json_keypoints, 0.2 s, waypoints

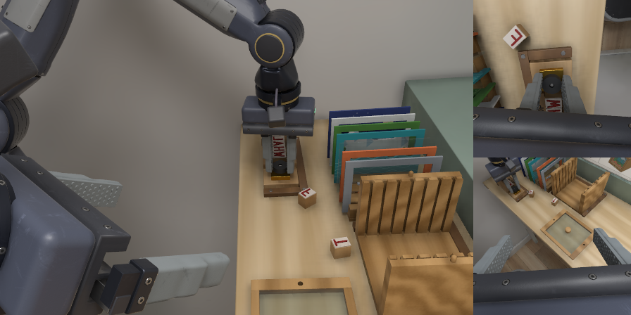R 377 -138 269, 53 58 -62, 72 -69 -4, 110. L 504 241 41, 0 0 -100, -98 21 0, 26. Camera 451 -374 488, -3 82 -57, 100 -2 -8
{"right": {"points": [313.7, -208.3, 343.0, 330.0, -93.4, 271.2, 423.9, -183.2, 266.6]}, "left": {"points": [504.3, 240.5, 161.3, 481.8, 245.8, 41.4, 526.4, 236.1, 41.3]}}

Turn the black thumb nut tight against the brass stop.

{"right": {"points": [313.8, -208.3, 342.9, 330.2, -93.4, 271.0, 424.1, -183.2, 266.5]}, "left": {"points": [504.6, 242.0, 161.5, 496.0, 246.5, 41.5, 513.2, 236.4, 41.5]}}
